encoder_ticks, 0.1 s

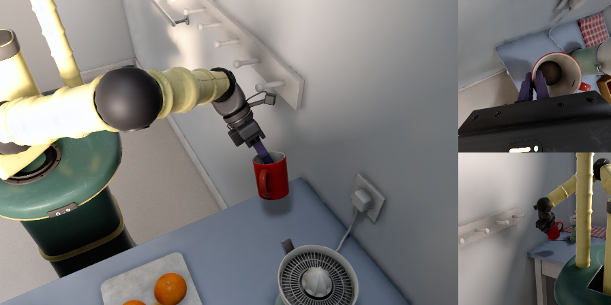R joints -34 61 66 112 73 -72 69, 276 517 163, 50 32 -80, 86 -23 45, 8. Torso joints 808. Camera 813 167 831, -64 30 -71, 45 89 -3
1658,2747,2796,3320,2883,1227,2833,8,808

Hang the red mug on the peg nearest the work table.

1630,2713,2789,3376,2874,1200,2813,0,808
